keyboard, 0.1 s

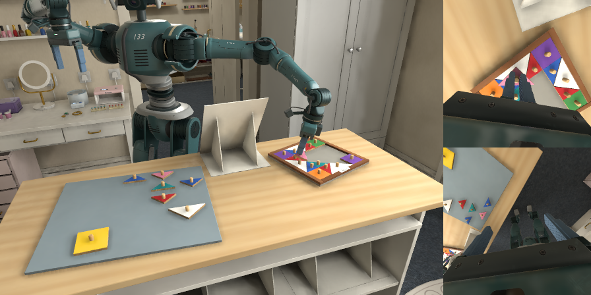R -518 208 1068, 0 100 0, -86 0 51, 110. L 273 533 1029, -22 97 6, 28 1 96, 11. Base. Camera 613, -2 45 89, 100 4 0

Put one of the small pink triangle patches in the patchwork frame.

L> d6 f2 w17 e2 x11
